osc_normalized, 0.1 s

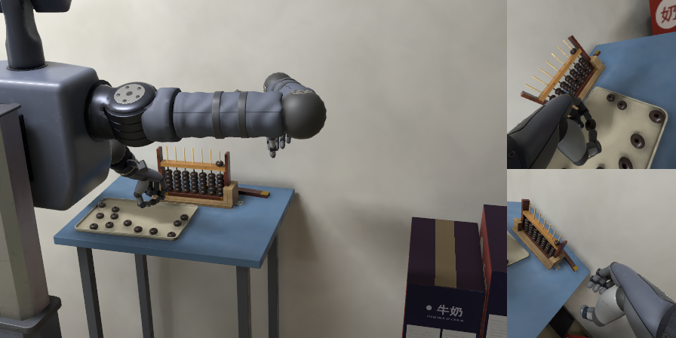R 497 -379 1077, 0 0 -100, 95 30 0, 33, tips 15 23 125, 21 71 125, 4 71 126, -12 72 122, -28 73 109. L 425 -52 902, 0 0 -100, -91 42 0, 9, tips 18 -30 106, 18 -64 107, 7 -44 67, -9 -40 59, -21 -40 54. Camera -1049 -842 1707, 87 29 -39, 31 -95 -2

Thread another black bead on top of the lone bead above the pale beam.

[0.000, 0.000, 0.000, 0.000, 0.000, 0.000, 0.31, 0.000, 0.000, 0.000, 0.000, 0.000, 0.000, 0.000, 0.000, 0.000, 0.000, 0.000, 0.000, 0.000, 0.000, 0.000, 0.088, -0.075, 0.085, -0.002, -0.002, 0.042, 1.00, 0.000, 0.000, 0.000, 0.000, 0.000, 0.000, 0.000, 0.000, 0.000, 0.000, 0.000, 0.000, 0.000, 0.000, 0.000]
